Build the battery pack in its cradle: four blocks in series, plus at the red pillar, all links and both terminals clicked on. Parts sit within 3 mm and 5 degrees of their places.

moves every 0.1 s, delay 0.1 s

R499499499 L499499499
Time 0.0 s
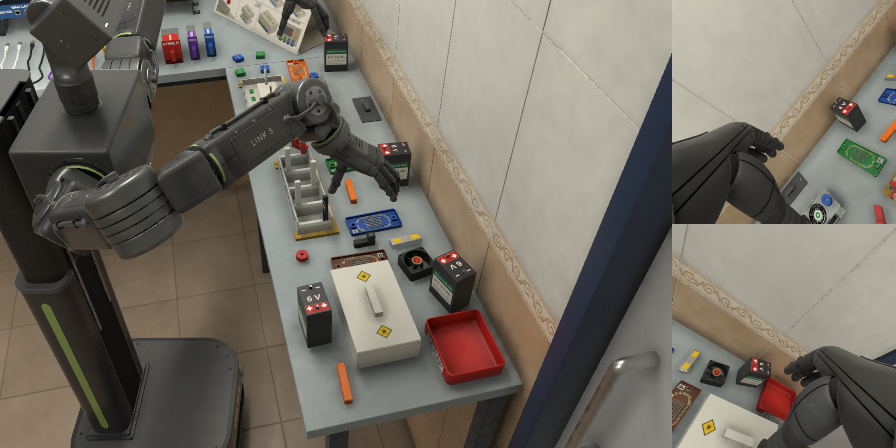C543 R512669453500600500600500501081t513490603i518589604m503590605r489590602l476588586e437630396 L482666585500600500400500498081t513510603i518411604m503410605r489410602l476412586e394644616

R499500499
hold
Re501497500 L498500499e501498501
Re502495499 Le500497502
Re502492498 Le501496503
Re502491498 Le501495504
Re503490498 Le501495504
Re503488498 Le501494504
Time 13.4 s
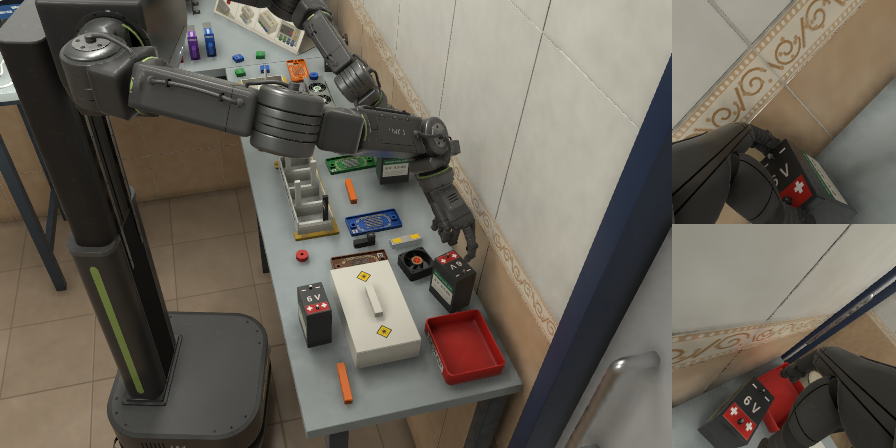C543 R556704455499600500557501418078t513493604i519582606m505586605r491534555l482533550e482626440 L535716546499600500401499485064t513497605i519421605m505421605r492466551l482467546e473652605

L463440471500498499500t501471497i499516500m500515499r500499498e520453494
L454449464500498500500t501474498i499514500m500513499e527437480
L447462459500497500500t501476498l500499499e530425466
Re501502504 L444473457501497501500t501477499m500512499r499499499e529421450
L442482458501496501500t501472497i499516500m499514498e524425437
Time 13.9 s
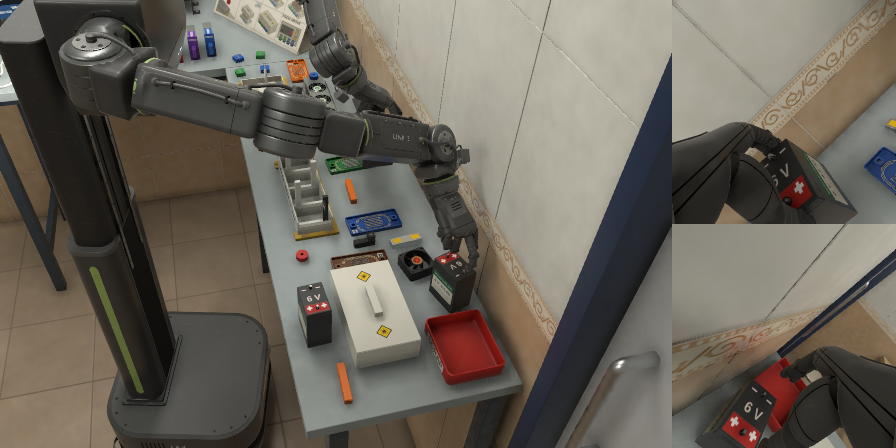C543 R557706454500600500550500414078t513493604i519582606m505586605r491534555l482533550e483630443 L519695532501600499402500483065t513498605i520421605m506421605r492466548l482466544e483627599

L440488458t501470497i499517500m499515498l500499499e516435426
L440492458501496500500t502467496i499518500m499516498r500499499e509444420
L441494459t502468496e501454418
L449495465501497500500t501469496i499517500e496466428
L459496472501497500500t501470497m500515499e493476442
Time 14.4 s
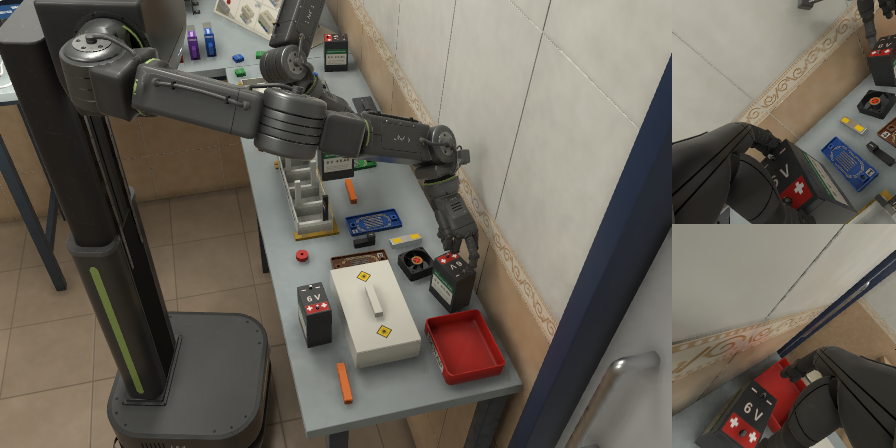C543 R557706454500600500551500414078t513493604i519582606m505586605r491534555l482533550e483629443 L497692515500600499402500478064t513498604i520422605m505422605r492464547l482465543e487606569

L473496483e494486463
Le496493481
hold
R499499502 Lt501469496m500515498
hold
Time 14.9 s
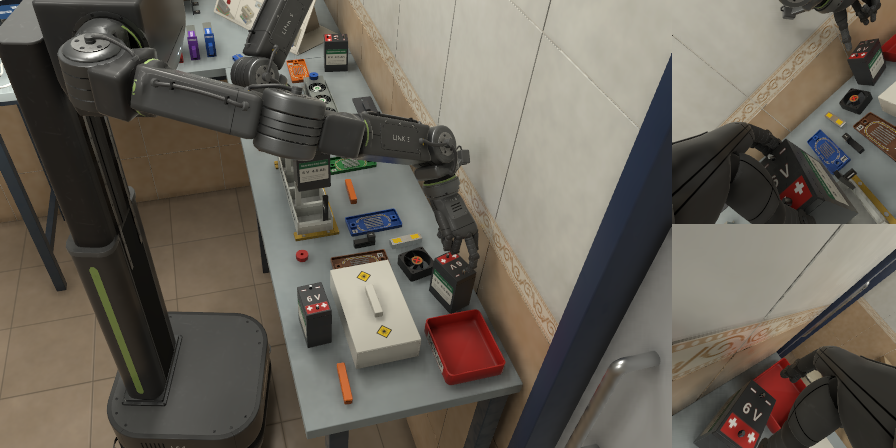C543 R557706454500600500551500414078t513493604i519582606m505586605r491534555l482533550e483629443 L488691509500600500403500476065t513498605i520422605m505422605r492464547l482465543e486603560

hold
R499505502 L498504499501501500500
R501513503 L497512499502502501500t501472497i499516500m500514498
R501525503 L497525499t501474498i499515500m500513498
R502533503 L498536500t501476499i499513501m500512499e505534494
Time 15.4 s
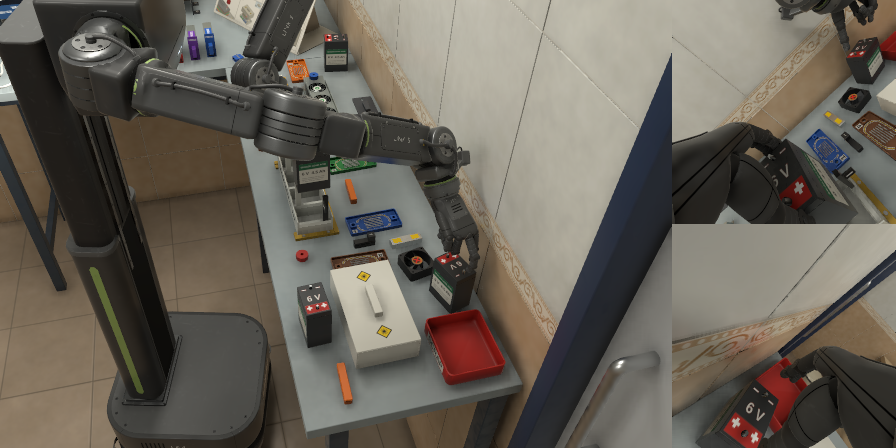C543 R558709454500600500551500414078t513493604i519582606m505586605r491534555l482533550e483632446 L488694509500600501403500477065t513498604i520422605m506422605r492464547l482465543e486606558

R500533503 L499545501t501478499m499511499e505544495
R499528502 L498550501t501479499i499512500m499510499e504550496
R498517501 L498549501t501473498i499514500m499513499
L498544501t502465495i499519499m500517498
R497503501500499499500i501503499 L498534501t502466496i499518500m500516498e499533500
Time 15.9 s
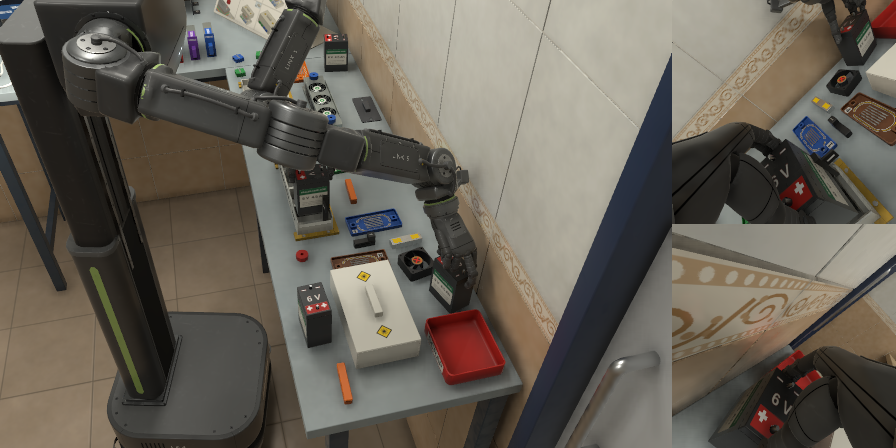C543 R559720455500600500551500414079t513493604i519584606m505586605r491534555l482533550e483640451 L488713509499600502403500478065t513499604i520422605m505422605r492464547l482465543e487623556

Ri501503499 L498523501t502467496e499524502
L498512501t502469497i499516500m500514499
Ri500502498
Ri500502498 Lt502470497
Ri500502498
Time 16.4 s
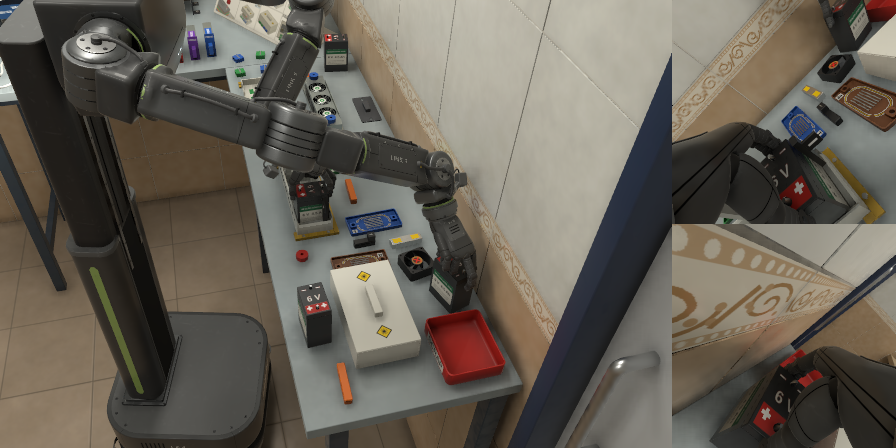C543 R559721455500600500551500414080t513493604i520585606m505586605r491534555l482533550e483641451 L488721509499600502403500478065t513499604i520422605m505422605r492464547l482465543e487630556

Ri500502498
Ri501503497
Rt500504500i500504498m500498500 L499500501t501477499i499512501m500511499
R498501501t500506500i500502499m500492500 Lt500492500i500504500m500504500
R498502500t500506500i500500501m500490500 Lt500501500i500499500m500499500
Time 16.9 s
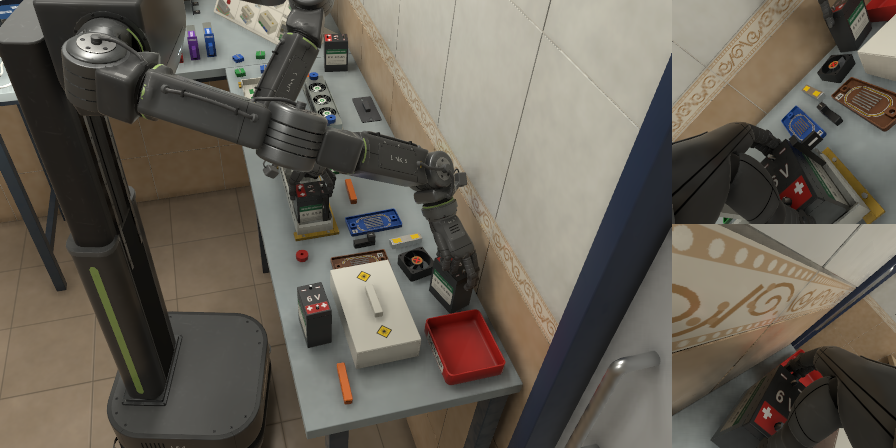C543 R558721455500600500551500414077t513497604i520589604m505583605r491534555l482533550e483641451 L488721509499600502403500478065t513499604i520421605m505421605r492464547l482465543e487630556

R498502500t500505500m500495500 L499499500t500501500i500499500m500499500
Rt500502500i500495501m499500500 Lt500502500i500498500m500498500
Rt500520501i499487503m500492500r500500499l501500499 Lt500502500i500498500m500498500
Rt502538496i499479502m500482498r500500497l501500498 L499497501t500506500i500495500m500495500r500501501l500500501
Rt503549489i499474501m500475496 L499488503t500506500i500495500m500495500r500502503e501490502
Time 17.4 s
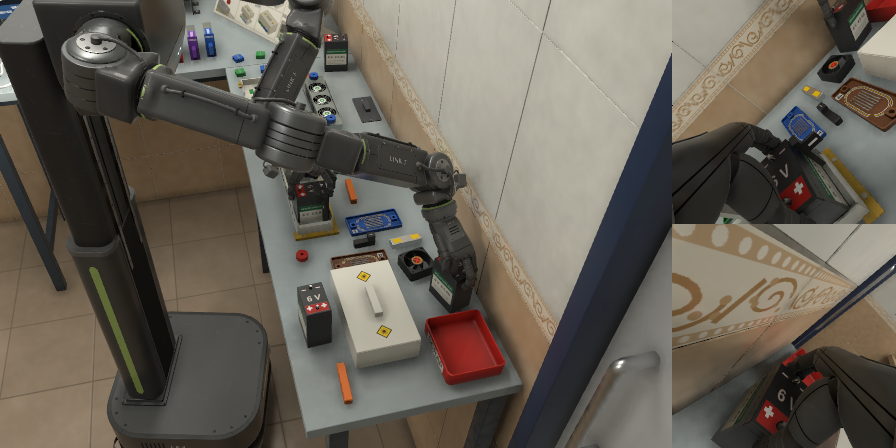C543 R558721455500600500551500414066t513502605i520581606m505579605r491534554l482533549e482641451 L488721509499600502403500478074t513504604i520417605m505418605r492464547l482465543e487630556

R498499500m499475495l501500498 L499477507t500504500i500497500r500501505l500502504e503476507
R498494501t504549487i499478500m499474495r500500498l501500498 L501465520r500501504l500501503
R498485501r500500498 L502459536500501500500l501501505
R497469503r500500498l500500498 L503465553r500500502e503460552
R495450506499498500500 L502475566500502500500r500500502l501501502e499465560
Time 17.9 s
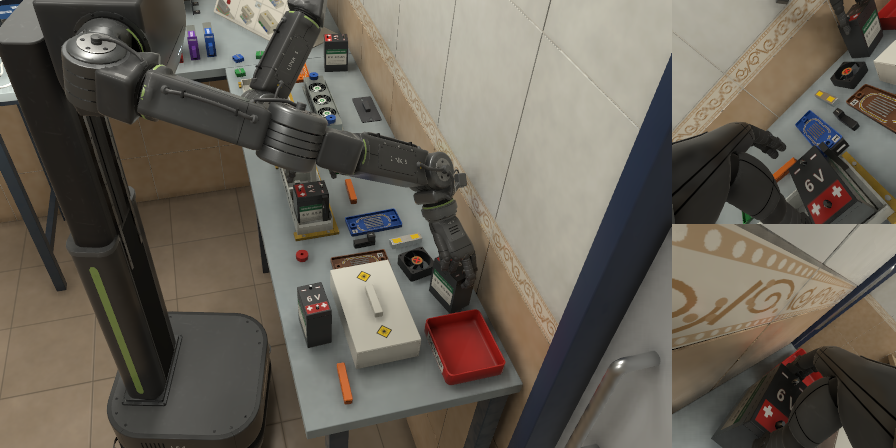C543 R559719455500600500551500414064t513503605i520579606m505578605r492533551l483533546e483639450 L489709517499600502402500479081t513508604i520414605m505414605r492466552l482467548e488618565

R488435512499496500500t503548487r500500498l500500498 L502486574500502500500l500500501e494473564
R481429518500493500500e497449474 L502493577500502500500r500500502l500500501e489479567
R473432527500489500500e495450474 L503497577500502500500l500500501e484482570
R466440536500485500500r500501498l500501499e493453480 L503499577500502500500r500500502e476491582
R459453544500481500500e494455489 L503500577r500500501e462507596
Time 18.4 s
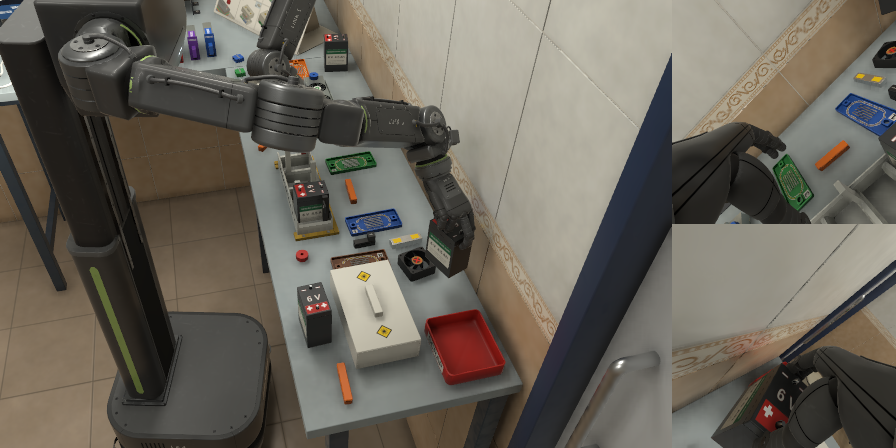C543 R553697461501600500558500419064t513503605i520579606m505579605r492533549l482533544e482624440 L491706544500600501402500481081t513507604i520414605m505414605r492466555l482467550e486610586

R454465549500479500500t502546488i499479500m500475495l500501499e495461495 L502500577500502500500e444519607
R450477553500477501500t502545489i499480500r500501499l500501499e496470500 L502500578e428523606
R447486555500476501500e498480504 L503500579500502499500e415524595
R446492555500476501500t502543491i498482501m499477496r500501500e501491506 L503500578e405524580
R446496555500476501500t502541492i498483501m499478496r500501500e503496510 L503500576500502499500e400525564
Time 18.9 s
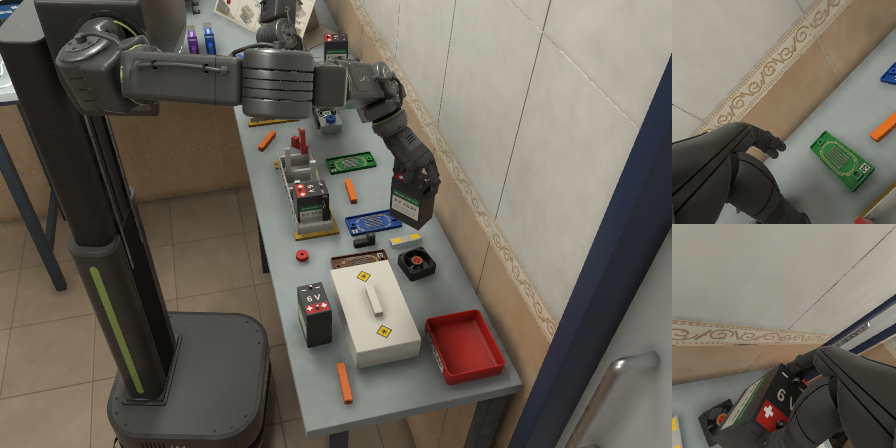C543 R533687483501600500581499442064t513502605i520579606m506579605r492535547l482535543e480609437 L493706577499600501401499484081t513507604i520414605m505414605r492466555l482467550e457616632

R447497554500476501500t502539493i499484501e505498515 L503500576e401527548
R447498555500476501500e506498520 L504500576500502499500e407525532
R448497555501476501500e507497524 L504499577
R448497555501476501500e507497528 L504499578500502499500
R448497555501475500500e507498532 L503499577e449508506
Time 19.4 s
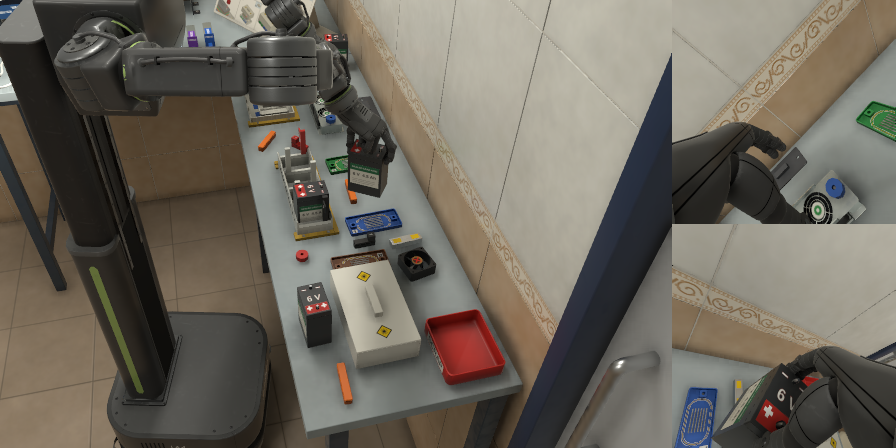C543 R513687505500600500595500470064t513503605i520580606m506579605r492536547l482535543e482608445 L496706607499600500401499487081t513507604i520414605m505414605r492466555l482467550e421626647

R447498555500475500500e508500536 L504499577500502499500e464503503
R447498555500475500500e507501540 L504498577501502499500e476496501
R447499554500476501500e506504542 L504498577501502499500
R448501554501476501500e504505545 L504498576501502499500
R449503552501477501500e502507547 L504498576
